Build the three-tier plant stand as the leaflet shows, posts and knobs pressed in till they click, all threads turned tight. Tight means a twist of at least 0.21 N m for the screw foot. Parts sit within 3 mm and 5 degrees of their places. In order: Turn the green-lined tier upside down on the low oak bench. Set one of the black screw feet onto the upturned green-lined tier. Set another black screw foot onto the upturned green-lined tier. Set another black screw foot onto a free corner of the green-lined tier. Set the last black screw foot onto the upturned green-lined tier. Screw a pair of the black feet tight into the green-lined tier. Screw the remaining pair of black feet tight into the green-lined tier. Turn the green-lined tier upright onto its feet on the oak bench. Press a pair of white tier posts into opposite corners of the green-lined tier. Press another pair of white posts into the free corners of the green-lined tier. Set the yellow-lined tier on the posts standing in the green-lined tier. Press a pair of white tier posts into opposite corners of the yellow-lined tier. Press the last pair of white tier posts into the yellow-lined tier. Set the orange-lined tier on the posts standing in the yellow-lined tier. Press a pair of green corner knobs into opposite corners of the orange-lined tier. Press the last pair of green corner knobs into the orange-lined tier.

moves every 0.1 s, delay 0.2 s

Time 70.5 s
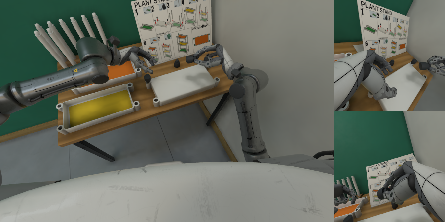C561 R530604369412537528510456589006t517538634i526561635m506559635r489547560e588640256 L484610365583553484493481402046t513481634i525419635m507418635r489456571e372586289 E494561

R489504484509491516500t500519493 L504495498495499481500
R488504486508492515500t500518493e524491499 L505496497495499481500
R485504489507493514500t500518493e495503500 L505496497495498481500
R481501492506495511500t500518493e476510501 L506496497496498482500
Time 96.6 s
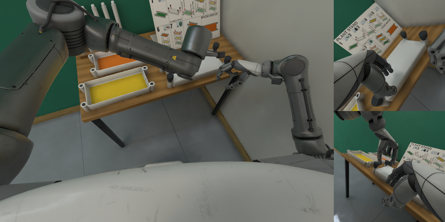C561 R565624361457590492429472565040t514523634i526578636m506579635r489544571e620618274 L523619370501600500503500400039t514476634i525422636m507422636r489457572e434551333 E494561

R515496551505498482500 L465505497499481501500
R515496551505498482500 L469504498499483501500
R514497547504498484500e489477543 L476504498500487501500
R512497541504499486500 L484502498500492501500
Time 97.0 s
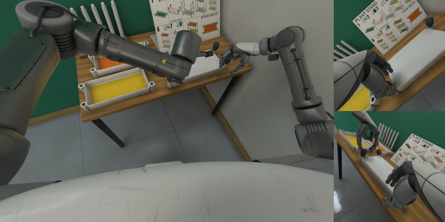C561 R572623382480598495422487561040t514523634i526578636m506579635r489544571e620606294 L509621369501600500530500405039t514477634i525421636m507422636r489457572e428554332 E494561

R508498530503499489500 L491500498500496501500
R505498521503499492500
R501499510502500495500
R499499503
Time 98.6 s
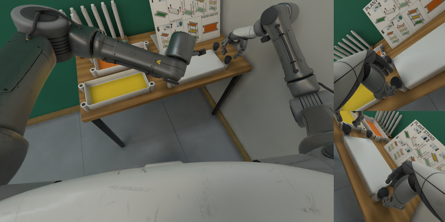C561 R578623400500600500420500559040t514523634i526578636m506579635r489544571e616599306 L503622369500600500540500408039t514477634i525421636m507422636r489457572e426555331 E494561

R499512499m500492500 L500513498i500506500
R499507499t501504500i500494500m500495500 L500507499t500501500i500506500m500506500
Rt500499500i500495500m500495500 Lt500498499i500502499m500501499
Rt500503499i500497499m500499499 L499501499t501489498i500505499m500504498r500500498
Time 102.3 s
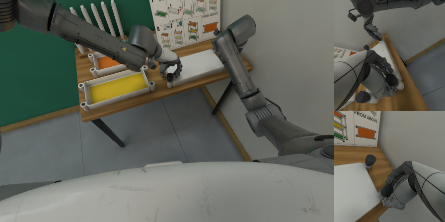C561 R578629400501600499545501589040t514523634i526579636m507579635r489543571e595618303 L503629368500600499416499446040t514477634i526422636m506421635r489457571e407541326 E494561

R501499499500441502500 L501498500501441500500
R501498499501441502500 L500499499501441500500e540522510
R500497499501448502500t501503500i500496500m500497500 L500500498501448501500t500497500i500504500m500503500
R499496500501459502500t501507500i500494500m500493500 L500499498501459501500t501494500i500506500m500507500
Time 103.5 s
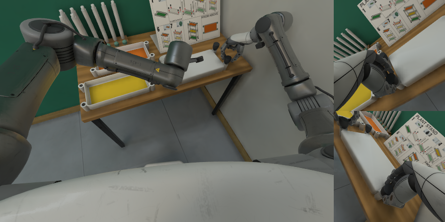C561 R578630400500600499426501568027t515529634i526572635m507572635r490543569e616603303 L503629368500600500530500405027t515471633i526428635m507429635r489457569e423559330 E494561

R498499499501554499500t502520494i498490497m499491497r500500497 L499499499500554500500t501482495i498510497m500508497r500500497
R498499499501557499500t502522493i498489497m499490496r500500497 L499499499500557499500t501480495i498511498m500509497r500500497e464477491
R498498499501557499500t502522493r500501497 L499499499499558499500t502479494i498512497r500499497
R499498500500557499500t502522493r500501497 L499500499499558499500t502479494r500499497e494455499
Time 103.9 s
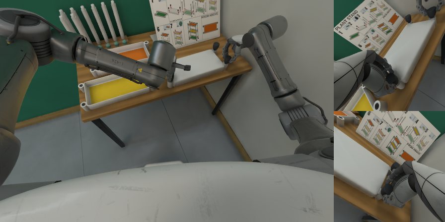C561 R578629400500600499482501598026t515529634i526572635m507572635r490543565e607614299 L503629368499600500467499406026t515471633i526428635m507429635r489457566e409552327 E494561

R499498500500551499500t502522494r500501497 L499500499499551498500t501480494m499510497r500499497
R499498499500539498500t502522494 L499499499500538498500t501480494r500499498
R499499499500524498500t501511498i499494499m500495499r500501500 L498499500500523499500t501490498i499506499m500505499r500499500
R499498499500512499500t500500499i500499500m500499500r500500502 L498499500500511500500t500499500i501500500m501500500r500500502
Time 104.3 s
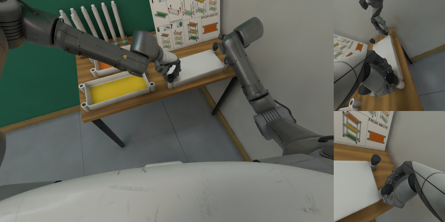C561 R579630400499600500553501585026t515529634i526572635m506571635r489545562e591619305 L504630368500600499411500454026t515470634i526428635m506429635r489455562e412533327 E494561

Rt500500499i500501500m500501500 Lt500501500i500499500m501499500
Rt500500499r500499501 L499499499r500501501
Rt500501500i500501500m500501500 Lt500501500i499499500m500499500
Rt500499500i500502500m500501500
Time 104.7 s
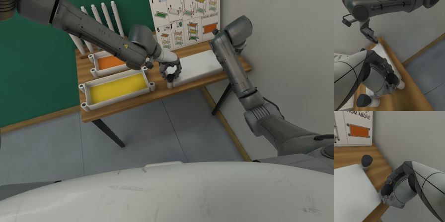C561 R578630400499600500566501575030t515527634i526573635m506573635r490545563e588619306 L503630368500600499406500467029t515472634i526426636m507427635r489455563e418525328 E494561

Rt499496500i500505500m500505500 Lt499504500i500495500m500495500
Ri500504500m500504500 Lt499504500m500494500r500501504
R500499499r500500502 Lr500501506
Ri500501500m500501500r500499505 Li500499500m500499500r500500506
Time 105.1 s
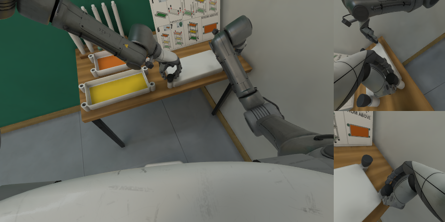C561 R578630400500600500566500575035t514525634i526576635m506576635r489544563e588619306 L503630368500600499406500467035t514474634i526423636m507424635r489456563e418525328 E494561

R501499499r500499506 Lr500500504
Rm500501500r500500505
Rr500500503
Rr500500502 Lr500500501
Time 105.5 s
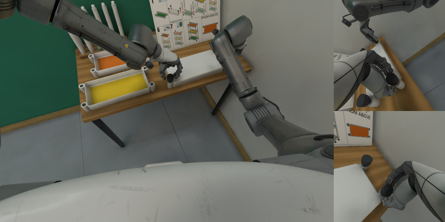C561 R579630400500600500566500575039t514523634i526578635m506578635r490543568e588619306 L503630368500600499406500467039t514477634i526421636m507421635r489456570e418525328 E494561

R499498500500499500500 L500500498500499500500
R498498500500492500500 L500500497500493500500
R498498500500483500500 L500500496500483500500
R498499499500466500500 L499501497500466500500
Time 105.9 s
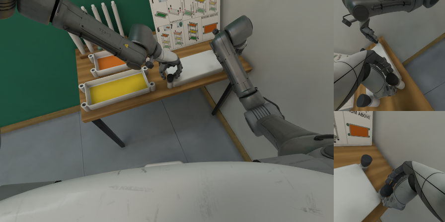C561 R579630400500600500564501576039t514523634i526578635m506578635r490543571e589619306 L503630368500600499406500466039t514477634i526421636m507422635r489457571e415528328 E494561

R499498499500451500500 L499499499501451500500e477568493
R500499499500443501500 L499498501501443499500e499553498
R501498499500442501500 L501498500501442499500
R501498499500442502500 L501500500501441500500e534530508
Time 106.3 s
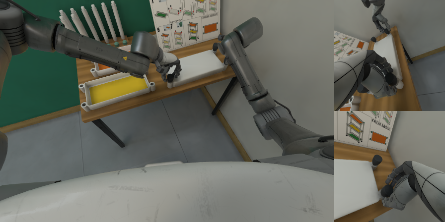C561 R578630400501600499517501599039t514523634i526578635m506578635r490543571e603616300 L503630368500600499436499423039t514477634i526421636m507422635r489457571e406552326 E494561

R500497499500443502500t500501500i500498500m501499500 L500499499501443501500t500499500i500503500m500502500
R499497499500453502500t501504500i500495500m501495500 L500499498501453501500t501495500i500506500m500505500e541515508
R499497499500464502500t501507501 L500500498500465501500t501492500i500506500m500505500
R499497500500477502500t501509501i500495500m500495500 L499500499500477501500t501496500i500506500m500505500
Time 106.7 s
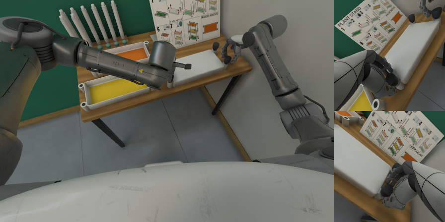C561 R578630400502600499441502581038t514523634i526577635m507578635r490543571e616604302 L503629368502600500511499401038t514476634i526422636m507423635r489457571e419562329 E494561

R500498500500486501500t500498500i500495500m500495500 L499500498500486501500t500502500i500505500m500505500
R500499499500496500500t500503499i499498500m499498500 L500500499500496501500t500494499i499505499m500504499r500500499
R499499498500505500500t501512497i499494499m499495498r500500498 L500500499500505501500t501483496i498507498m499506497r500500497
R499499498500516500500t502523494i498492497m499493497r500500497 L499500499500516501500t503475493i498509497m499507497
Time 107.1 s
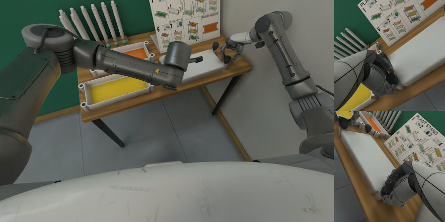C561 R578629401501600499420501560030t515526635i526572636m507572636r490543571e616600305 L503629368502600500539499408029t514474634i526429636m507429636r489457571e425564329 E494561

R499499499500526500500t502524493i499490497m500491496r500500497 L499500499500526500500t502476493m500507497r500500497e479490498
R499499499500540500500t502524492i498488496m500489496r500500497 L499499500500539500500t502477493i499513496m500510496r500500497
R499499499501550499500t502523493r500500497e479529490 L499499500500550500500t502478493r500500497e461482493
R498499499501556499500t502523493r500500497 L499499499500556499500t502478493r500500497
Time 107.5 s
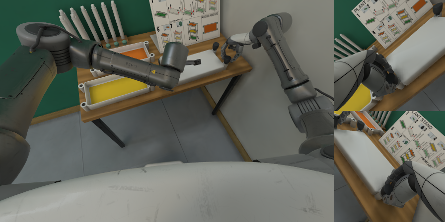C561 R578629400500600499439501579026t515529634i526572635m506572635r490543568e616605301 L503629368501600500514500401026t515471634i526428636m507429635r489457568e417560329 E494561

R498499500501557499500t502523493r500500497 L499500499500558499500t502477494r500499497e468473492
R499499500500558499500t502523493r500501497 L499500499500558499500t502478494m500510497r500499497
R499499499500556499500t501523493r500501497e471510511 L499500498500556499500t502478493r500499497e504447503
R499498499501545498500t501523493e460507519 L499500499500544499500t502478493
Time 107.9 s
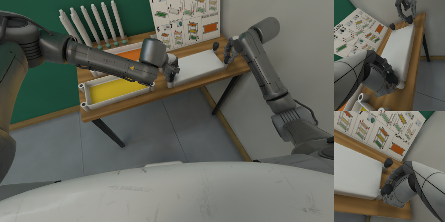C561 R579629400499600499511501599026t515529634i526572635m507572635r490543564e602616301 L504630368499600500440499420026t515471634i527429635m507429635r489456564e406549326 E494561

R499498500500532498500t501518495i499491498m500492497 L499499500500531499500t501483495i498510497m500507497r500499499
R499498500499518499500t500506498i500497499m500498499r500500501 L499499500500517499500t500494499i499504499m500503499r500500501
R499498499500508499500t500499500i500501500m500501500 L498499500500507500500t500501500i500499500m499500500
L499499499m500499500
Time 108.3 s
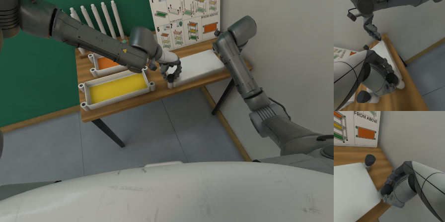C561 R578630400499600499563501578026t515529634i526572635m507572635r490544562e590618307 L504630368500600500406500465026t515471634i527428635m507429635r489455561e415529328 E494561

Ri499501500m500501500 Lt500501500
Rt500500499i500501500m500501500 Li500499500m500499500
Rt500498500i500503500m500503500 Lt500503500i500497500m500497500
Rt499495500i500505500m500505500r500499503 Lt499506500i500494500m500494500r500501503
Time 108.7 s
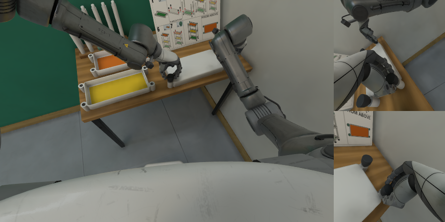C561 R578629400500600499566500575030t515527634i526573635m507573635r490544563e589618307 L503630368500600500405500467030t515473634i527426636m507427635r489455563e416527328 E494561

Rr500499505 Lt499505500i499496500r500501505
Rt500497500r500499506 Lt500502500m500497500r500501506
R500499500500499500500r500500505 L500499498500499500500r500500505
R500499500500492500500 L500500497500493500500r500500504
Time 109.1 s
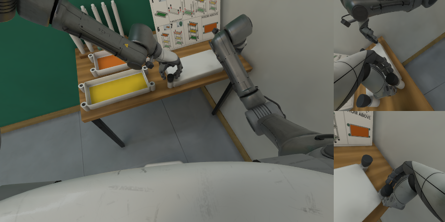C561 R578629400500600499566500575040t514522634i526578635m507578635r490543568e589618307 L503630368500600500405500467040t514478634i526421636m507421635r489457567e417527328 E494561

R500499500500482500500r500500502 L500500496500483500500
R500499499500466500500 L499500497500466500500
R500498499500452500500e542490483 L499499499500451500500
R501499499500444501500 L500499501501443499500e501554498
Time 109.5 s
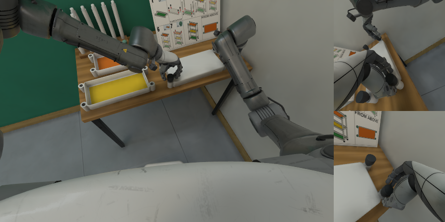C561 R578630401500600499552501586040t514522634i526579635m507579635r490543571e592618305 L504630367499600499412499453040t514477634i526421636m507421635r489457571e410535327 E494561

R501498499500442502500 L501498500501441499500
R500498499500441502500 L501499500501441500500e535528508
R500497499501443502500t500501500i500498500m500498500 L500500499500444501500t500498500i500503500m500502500
R500497500501453502500t501505500i500495500m500495500 L500500499500453501500t501495500i500506500m500505500
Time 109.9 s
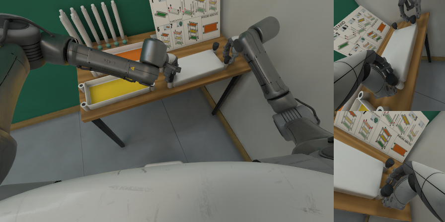C561 R578630401502600498467502594040t514522634i526579635m507579635r490543571e613609300 L503629368502600499482499402040t514477634i526421636m507421635r489457571e411559327 E494561

R500497499501464502500t501508500i500495500 L500500498500464501500i500506500e534513505
R499497499500476501500t501506500i500495500m500495500 L499499498500477502500t501496500i500506500m500505500
R499497499500486501500t500500501i500495500m500495500 L500499498500487502500t500501500i500505500m500505500
R499498499500497501500i500499500m500498500 L500499499500496501500i500501500m500505500
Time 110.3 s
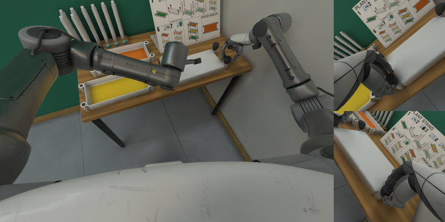C561 R578630400501600500423501564030t515528634i526574636m507574635r490543571e618599304 L503629368502600499535499406030t515473634i526427636m507426635r489457571e424565329 E494561

R500498499500505500500t501509498i499496499m500497499r500500499 L500500500500505500500t501492498i499505498m500503498r500500499
R500499498500515500500t502520495i499493498m500495498r500500497 L499499500501516500500t502481496i498507498m500504498r500500497
R499499499500526500500t502525492i498490497m500491496 L499499499501526500500t502481496i499507498e479489498
R499499499500540500500t502522493i499489497r500500497e489524488 L499499499500539500500t501483496i499508498m500505498r500500497
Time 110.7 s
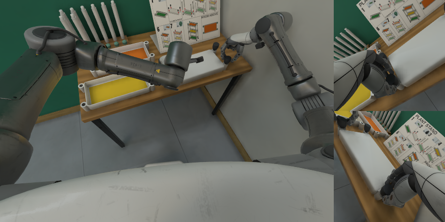C561 R578630400501600500426501567027t515529634i526572636m507572635r490543570e618600303 L503630368501600499530499405027t515473634i526429635m507429635r489456570e423564329 E494561

R498499499500551499500t502523493i498487497m500489496r500500497 L499499499500550500500t501484496i499510497m500507498r500500497
R498499499501556499500t502523493r500500497 L499500499500556499500t501482495i498512497m500508497r500500497e461481491
R498499499501557499500t502523493r500500497 L499500499500558499500t502479494m500509497r500500497
R498499499500557499500t502523492r500501497 L499500499500558499500t502478493i498513496r500499497e481463496
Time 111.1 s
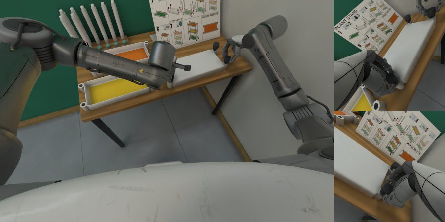C561 R579630400500600499472501596026t515530634i526572636m507571635r490543566e615607299 L503630368500600499477499403026t515471634i526429635m507429635r489456566e413559327 E494561

R498499500500555499500t502523492r500501497 L499500498499555499500t502478493r500499497
R498498500500545499500t502523492 L499500499499544499500t501479493r500499497
R499498499500532498500t502518495i499491497m499493497 L499499500500531498500t501484496i498510498m500507498
R499498499500518498500t500506499i500497499m500498499r500500501 L499499501500517499500t500494499i499503499m500502499r500500501
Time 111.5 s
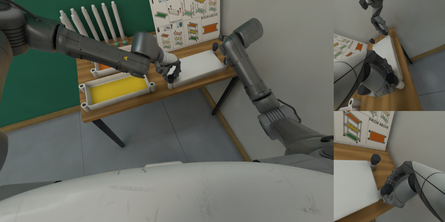C561 R579631400499600499552501585026t515529634i526572636m507571635r490544562e596617304 L504631368499600499412499453026t515471634i526429635m507429635r489455562e409540327 E494561

R499498499500508499500t500500501i500501500m500501500 L498499501500507500500t500499500i500499500m500499500
Rt500499500 L499499499t500501500
Ri499501500m500501500 Li500499500m500499500
Rt500500499i500501500m500501500 Lt500501500m500499500
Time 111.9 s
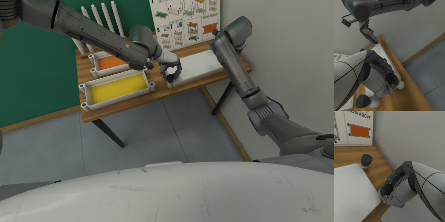C561 R578631400500600500565500576029t515527635i526573636m507572635r490544563e591617306 L503631368500600500405500467029t515472634i526427636m507427635r489455563e415530328 E494561

Rt500498500i500503500m500503500 Lt500502500i500497500m500497500
Rt499494500i500507500m500506500r500499503 Lt499505500i500493500m500494500r500501503
Rt499495500i500505500r500499505 Li500494500r500501505
Rt500498500i500502500m500503500r500500506 Lt500502500i500497500m500497500r500501506
R500499499500499500500 L500499498500499500500i500501500r500500505
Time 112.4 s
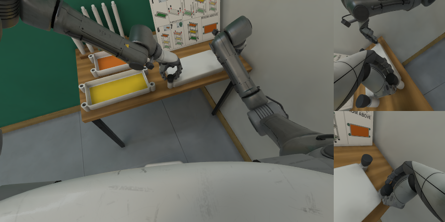C561 R578631400500600500565500576038t514524634i526578636m507577635r490543565e591617306 L503631368500600499405500467037t514476634i526422636m507423635r489456565e415530328 E494561

R500498500500493500500r500500503 L500499498500493500500
R500498501500483500500 L500500498500483500500
R499498501500466500500 L499501498500466500500r500500501
R499499500500451500500 L499500499500451500500e482564493
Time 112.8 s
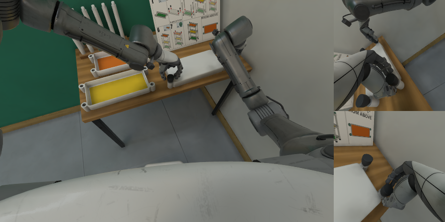C561 R579631401500600499560501580040t514523634i526579636m507579635r490543570e593617305 L504630368500600499408499461039t514477634i526422636m507421635r489456571e410537327 E494561

R500499499500443501500 L499498500501443499500
R501498499500441501500 L501498500502441499500e519539503
R500497499500442502500 L500499500501441500500
R500497499500444502500t500502500i500497500m500498500 L501499499501443500500t500499500i500503500m500502500e543523509
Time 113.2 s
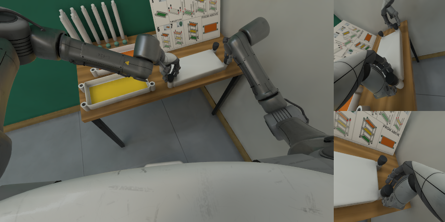C561 R578630401501600498497502600040t514523634i526579636m507579635r490543571e610611300 L503629368501600499453499412039t514477634i526422636m507421635r489456571e408558326 E494561

R500497499501453502500t501505500i500493500m500495500 L500500498500453501500t501495500i500506500m500505500
R499497499501464502500 L500499498500465501500t501492500i500506499m500508500
R499498499500476502500t501504500i500493500m500495500 L499500499500477501500t501496500i500506499m500505500
R499497499500486501500t501504500i499498499m500495500 L499500499500486501500t500502500i500505500m500505500
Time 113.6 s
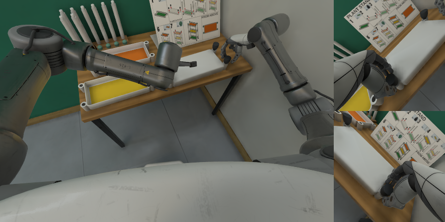C561 R578630401502600500432501573033t515526634i526574636m507575635r490543571e618600303 L503629368502600500523499403033t514474634i526426636m507424635r489456571e421566328 E494561

R499498498500496501500t500501500i499497499m500499500 L499500499500496501500t500496499i499502500m500501499
R499498498500505500500t501509498i499493498m500497499r500500499 L500500499500505501500t501486497i498505499m500505498r500500497e499495501
R500499498500516500500t501516496i499490498m500494497r500500497 L499499499500516501500t502477494i498508498m500507497
R500499499500526500500t501516495 L499499499500526500500t502477493i499510497m500509497r500500497
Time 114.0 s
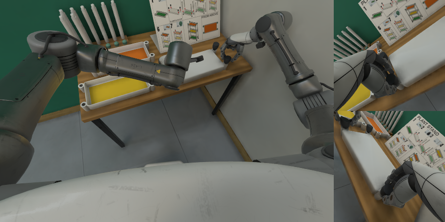C561 R578630401500600500421500561029t515527635i526573636m507572636r490543571e619598304 L503629368502600500538499407029t515474634i526429636m507429635r489456571e424567329 E494561

R499499499500539499500t501517495i498490497m499493497r500500497e490522488 L499499499500539500500t502477493i499512496m500510496r500500497e468486495
R499499499500550499500t501518495i498489497m499493497r500500497 L499500499500550500500t502478493r500500497
R498499499501556499500t501521494i498488496m499492497r500500497 L499499499500556499500t502478494r500500497e462478492
R498499499501557499500t502522493r500500497 L499499499500558499500t502478494r500499497
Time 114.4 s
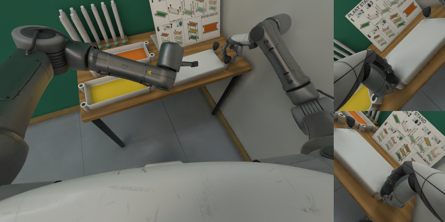C561 R578630401500600499454501589027t515528634i526571636m507571635r490543567e616606299 L503630368500600499496499400026t515471634i526429635m507429635r489456567e413561327 E494561

R499499499501557499500t501522493r500501497 L499500499500558499500t502478494r500499497e483462498
R499498500500555499500t501522494i498488497r500501497 L499500498500555499500t502478494m499510497r500499497
R499498500500545499500t501521494 L499499499500545499500t502478494r500499497
R499498500500532498500t501516496i499491498m500494498 L499499500500531499500t501484496i498509498m499508498r500499499
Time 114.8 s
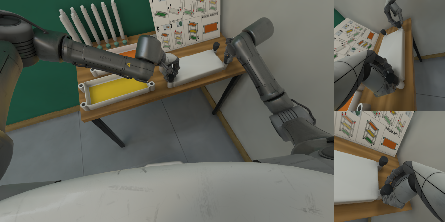C561 R579629400499600500531501595026t515529634i526571635m506571634r490544563e601615303 L504629368499600500425499433026t515471634i526428635m507429635r489455563e406545326 E494561

R499499499500517498500t500506498i500497499m500498499r500500501 L499499500500517499500t500495499i499503499m500503499r500500501e526460505
R499498499499507499500t500500499i500501500m500501500 L498499500t500501500i501500500m501500500r500501502
Rt500499500 Li501500500m501499500
Ri499501500m500501500 Li500499500
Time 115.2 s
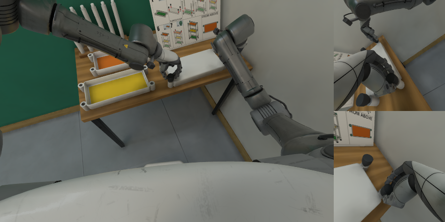C561 R578630401500600500565500576027t515528634i527572636m506571634r490544563e592616307 L503630368500600500406500467027t515471634i526427635m506428635r489455562e413530328 E494561

Rt500501500i500501500m500501500 Lt500501500m500499500
Rt500498500i500503500m500503500 L500499498t500503499i499497499m500497499
Rt499496500i500505500m500505500r500499503 L500499498500501500500t499506500i499495500m500494500r500500502
Rt499496500r500499505 Lt499504500m500494500r500501505
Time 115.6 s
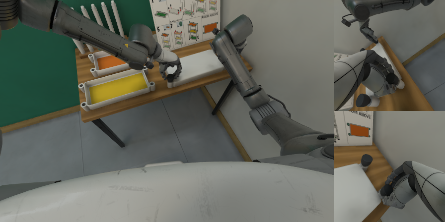C561 R579630400500600499565501576031t515526634i526574636m506573635r490544563e592616307 L503630368500600500406500467031t515473634i526425635m507426635r489456563e414530328 E494561

Rt500498500m500503501r500499506 Lm500497500r500501506
R499499499500499500500i500501500r500500505 L500499498500498500500r500501505
R499499499500493500500m501501500 L500500497500492500500r500500503
R499499499500483500500 L500501497500483500500r500500502
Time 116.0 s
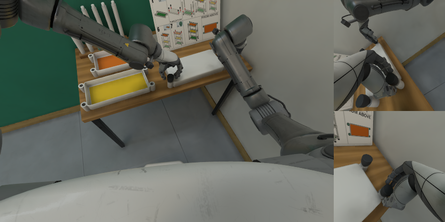C561 R578630401500600499565501576039t514523634i526578636m506578635r490543569e592616307 L503630368500600500406500467040t514477634i526421635m507421635r489457569e414530328 E494561

R500499499500466500500 L500501498500467500500
R500499499500451500500m500501500 L499499499500451500500e484563493
R500499499500443500500 L499498500501443499500
R500498499501441501500 L501498500502441500500e521540503
